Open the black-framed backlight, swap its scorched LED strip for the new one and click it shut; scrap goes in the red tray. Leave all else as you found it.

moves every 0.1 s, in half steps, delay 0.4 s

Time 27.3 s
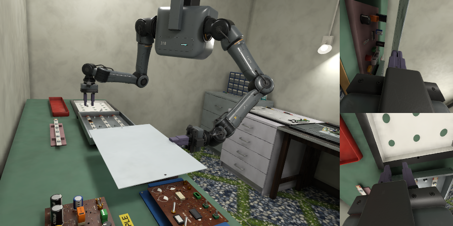C514 R385585582500600500588500548030e452542635 L509577450412500452500400500002e612523521

R543502404
R543504404
R541504403
R541502403
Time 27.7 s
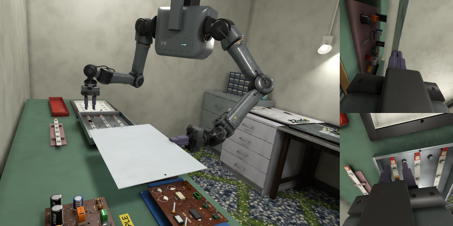C514 R394585561500600500588500548030e445542630 L509577450412500452500400500002e612523521

R539502411
R536502419
R528502440
R517500461
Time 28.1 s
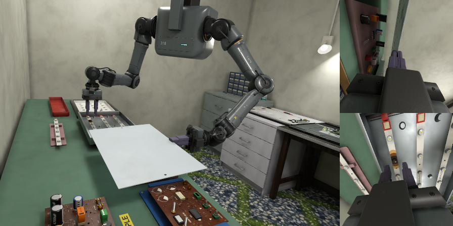C514 R404585539500600500588500548030e440543618 L509577450412500452500400500002e612523521

R508500484
hold
R500500500
hold
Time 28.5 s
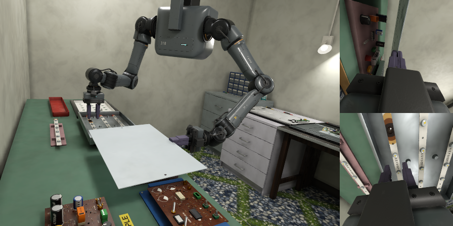C514 R411586524500600500588500548030e439542605 L509577450412500452500400500002e612523521

hold
R500510500
R502524501
R502536501
R500544500
